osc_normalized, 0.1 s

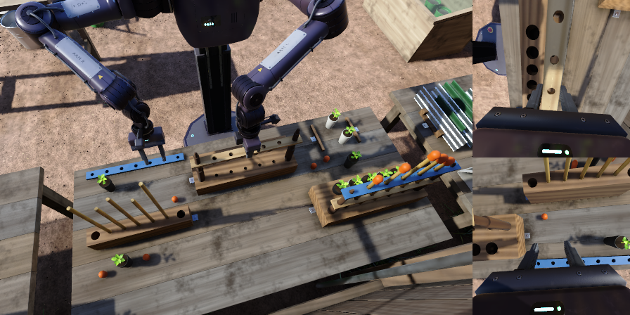R 430 -330 918, 35 1 -94, 0 -100 -1, 52. L 499 -3 956, 0 1 -100, 100 1 0, 34. Base. Camera 943 -172 1780, -46 13 -88, 26 97 1

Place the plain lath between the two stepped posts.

[0.000, 0.000, 0.000, 0.000, 0.000, 0.000, 0.06, -0.002, 0.004, -0.085, 0.000, 0.000, 0.000, 1.00, 0.000, 0.000, 0.000]
